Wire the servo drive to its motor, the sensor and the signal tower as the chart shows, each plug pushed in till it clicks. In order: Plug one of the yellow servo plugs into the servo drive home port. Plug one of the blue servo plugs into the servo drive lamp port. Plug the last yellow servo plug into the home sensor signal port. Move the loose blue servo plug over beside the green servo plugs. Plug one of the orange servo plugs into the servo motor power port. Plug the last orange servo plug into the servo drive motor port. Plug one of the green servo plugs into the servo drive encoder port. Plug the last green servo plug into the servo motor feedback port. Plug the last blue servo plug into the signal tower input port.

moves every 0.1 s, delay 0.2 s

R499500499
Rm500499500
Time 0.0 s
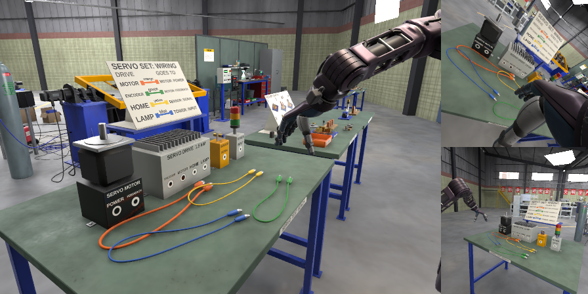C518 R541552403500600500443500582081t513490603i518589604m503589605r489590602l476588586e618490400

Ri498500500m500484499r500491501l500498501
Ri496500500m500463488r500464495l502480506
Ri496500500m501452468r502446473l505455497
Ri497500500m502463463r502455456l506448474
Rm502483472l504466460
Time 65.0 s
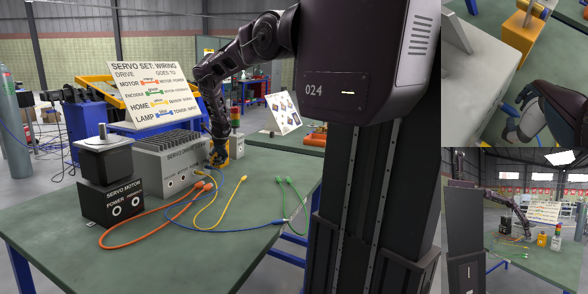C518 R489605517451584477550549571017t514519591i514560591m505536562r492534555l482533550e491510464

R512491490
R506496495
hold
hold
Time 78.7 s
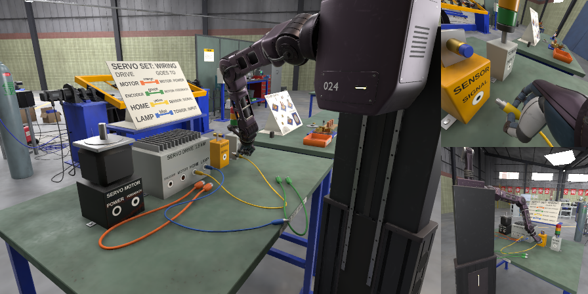C518 R520607543461591515553509584005t516525591i515548592m506537553r491536547l482535542e511506491

R501514495507502504500
R502524492510503505500t500506497i501494496
R502528493510504504500i501494497
R501526494507503503500
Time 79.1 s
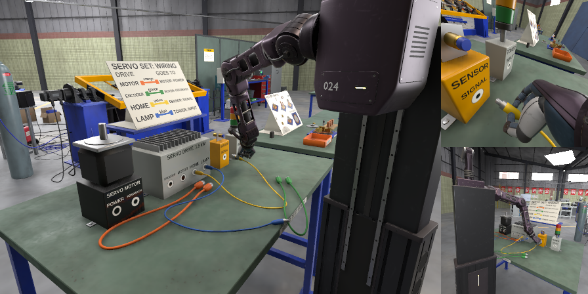C518 R520611543457588523555505584005t516525591i515548592m506537553r491536547l482535542e514512491

R500521496
R500515498502500501500t500507497i501493496
R500510499501500500500
R500505499
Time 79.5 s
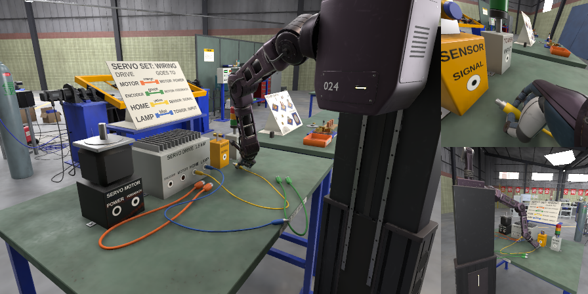C518 R520620542456585529557501582005t516525591i515548592m506537553r491536547l482535542e518520490

hold
Ri502492496
Rt500508496i502491495
Rt500509496
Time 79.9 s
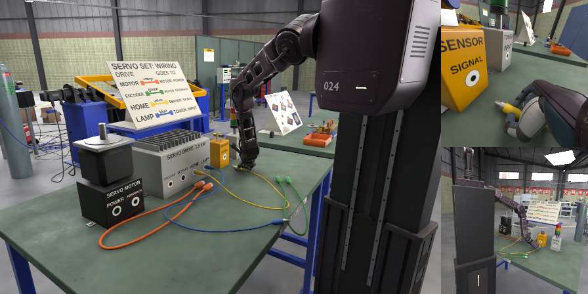C518 R520622542456585530557500582005t516525591i515548592m506537553r491536547l482535542e520523489

R499497499499500501500t501515492i503485490m500500501l500500501
R498493500496500502500t502522487i504480484
R497486502494500503500i505479484
R496481503491500504500t502523487m500500499
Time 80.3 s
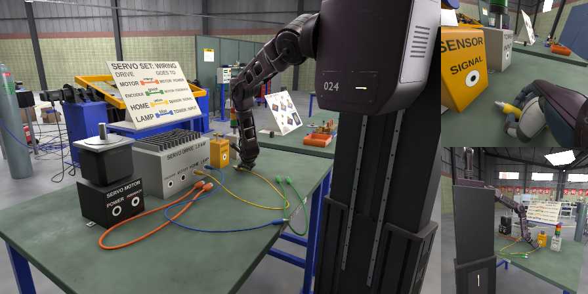C518 R520621542455585528557503582005t515525591i515548592m506537553r491536547l481535543e519522490

R495479503491500504500t501519490i504482488l500500499
R496482503491500503500t500514493i503486491m500501498r500501499
R497487502494499502500t500511494i502488493r500500499
hold
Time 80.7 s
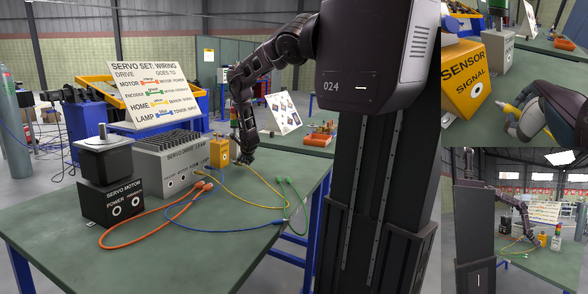C518 R518614543451585519556515581005t515526591i515548593m506538552r491536547l481535543e517513492

R499497499
R499498498500500500500
hold
R500499499
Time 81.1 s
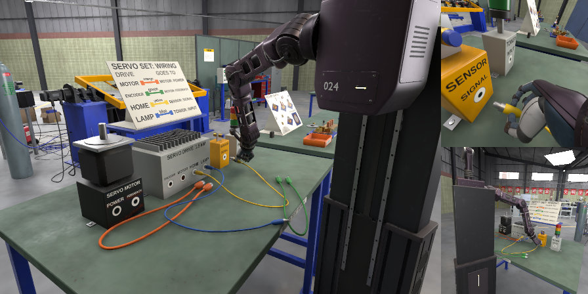C518 R518613543450585516556518581005t514525591i519548593m506538552r492536546l481535542e516512492

hold
hold
Rt503512495i499488492m500499501
hold
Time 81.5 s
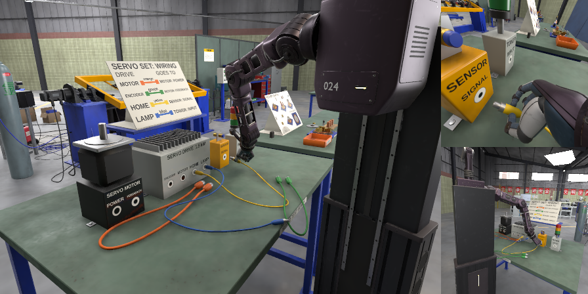C518 R518612544450585516556518581005t514526591i519548593m506538552r492536546l481535542e516512492

hold
hold
hold
hold
